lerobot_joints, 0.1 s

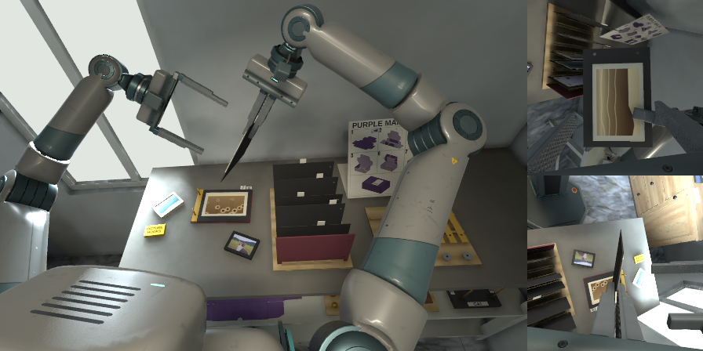R joints 109 43 -75 95 123 -91 -91, 568 -149 471, -2 48 -88, 45 79 42, 4. L joints 90 23 -59 79 127 -81 -104, 609 -50 468, -27 -80 -53, 34 -59 73, 127. Torso joints 732. Base. Camera 19 -142 907, 67 -4 -74, -12 -99 -6
{"right_j1.pos": 108.9, "right_j2.pos": 43.0, "right_j3.pos": -74.8, "right_j4.pos": 95.3, "right_j5.pos": 123.4, "right_j6.pos": -91.5, "right_j7.pos": -91.5, "right_grip.pos": 3, "left_j1.pos": 89.5, "left_j2.pos": 22.5, "left_j3.pos": -58.7, "left_j4.pos": 79.2, "left_j5.pos": 126.8, "left_j6.pos": -80.5, "left_j7.pos": -104.4, "left_grip.pos": 99, "t1.pos": 732.5, "forward.pos": 0.0, "left.pos": 0.0, "turn_left.pos": 0.0}

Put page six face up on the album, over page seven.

{"right_j1.pos": 106.0, "right_j2.pos": 43.1, "right_j3.pos": -69.4, "right_j4.pos": 95.2, "right_j5.pos": 129.2, "right_j6.pos": -91.4, "right_j7.pos": -101.4, "right_grip.pos": 0, "left_j1.pos": 89.5, "left_j2.pos": 22.5, "left_j3.pos": -58.7, "left_j4.pos": 79.2, "left_j5.pos": 126.8, "left_j6.pos": -80.5, "left_j7.pos": -104.4, "left_grip.pos": 99, "t1.pos": 732.5, "forward.pos": -0.1, "left.pos": -0.1, "turn_left.pos": 0.0}
